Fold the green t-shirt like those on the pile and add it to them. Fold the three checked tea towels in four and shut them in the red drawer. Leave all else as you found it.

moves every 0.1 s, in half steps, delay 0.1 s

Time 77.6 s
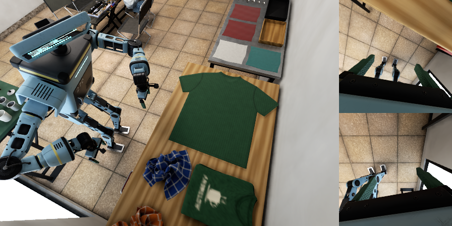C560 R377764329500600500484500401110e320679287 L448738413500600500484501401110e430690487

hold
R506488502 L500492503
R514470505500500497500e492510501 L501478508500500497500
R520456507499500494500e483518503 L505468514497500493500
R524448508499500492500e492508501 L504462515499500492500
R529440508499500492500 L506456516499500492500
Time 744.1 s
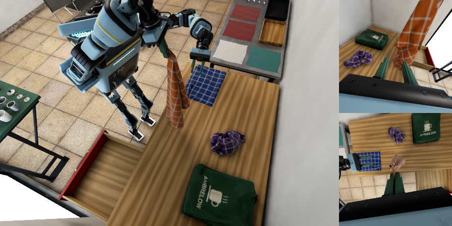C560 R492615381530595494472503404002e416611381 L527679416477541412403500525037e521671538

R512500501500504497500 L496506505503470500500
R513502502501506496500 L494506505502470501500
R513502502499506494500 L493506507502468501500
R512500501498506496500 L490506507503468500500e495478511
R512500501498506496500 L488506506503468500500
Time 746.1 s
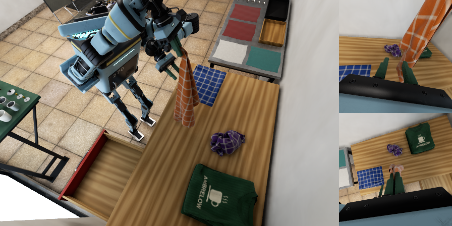C560 R506616383542588479457499410002e421613389 L502681412569542441435500424037e523656495

R509498501497502498500 L452496480500484497500e462456419
R509502501498502499500 L455498480501486498500e459458426
R507500500498504499500 L461496482500488500500e458458442
R504500501498502499500 L477498491e473474468
R502500501 L493500500500498500500
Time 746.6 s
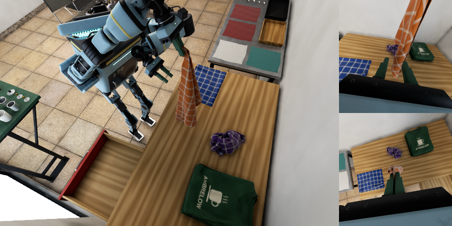C560 R508616383543587476455498411002e422613390 L490680407577541451447500415037e512644474

hold
L500502500
hold
hold
L500500497
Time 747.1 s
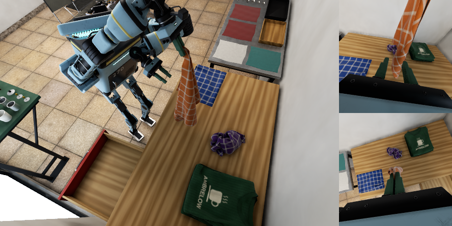C560 R508616383543587475455497411002e422613390 L489680407578541452448500415037e511643473

hold
L501500498
hold
hold
hold
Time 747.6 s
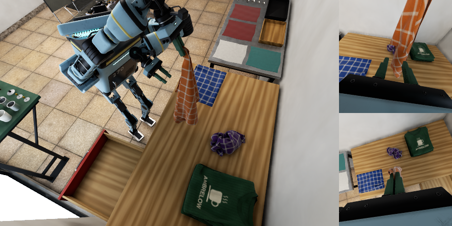C560 R508616383543587475455497411002e422613390 L489680406578541452448500415037e511643473

hold
hold
hold
hold
hold
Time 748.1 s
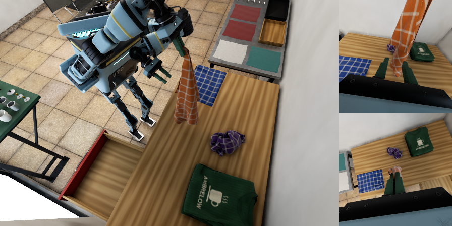C560 R508616383543587475455497411002e422613390 L489680406578541452448500415037e511643473

hold
hold
hold
hold
hold
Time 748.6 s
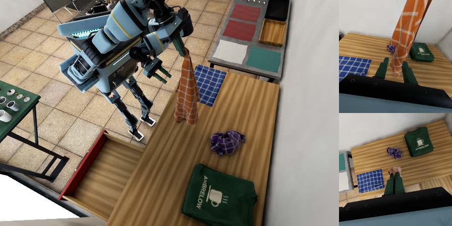C560 R508616383543587475455497411002e422613390 L489680406578541452448500415037e511643473

hold
hold
hold
hold
hold
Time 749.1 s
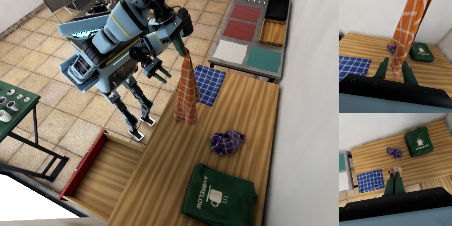C560 R508616383543587475455497411002e422613390 L489680406578541452448500415037e511643473

hold
hold
hold
hold
L502500494498500499500e496492499
L507500487498498496500e492484497
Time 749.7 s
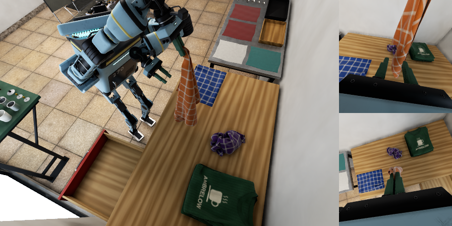C560 R508616383543587475455497411002e422613390 L489680406578541452448500415037e511643473

L510500483498498496500e487482493
L511498478496498495500e489480495
L515502476496498495500e485476494
L515502476497498493500e483474493
L512498477496498495500e481474492
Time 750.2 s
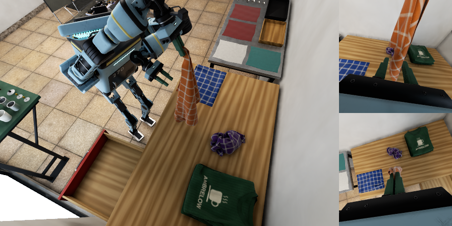C560 R508616383543587475455497411002e422613391 L492680401580536453449500414037e508638471

L511502478498498496500e487486491
L510500480498498496500e485486489
L509500484498500496500e487486493
hold
hold
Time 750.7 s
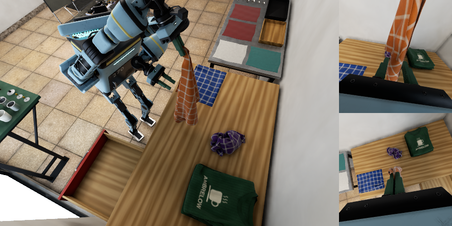C560 R508616383543587475455497411002e422613391 L495680395583531453450500413037e503633469

hold
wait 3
L507500497
L512502494
L516504492
L519504491
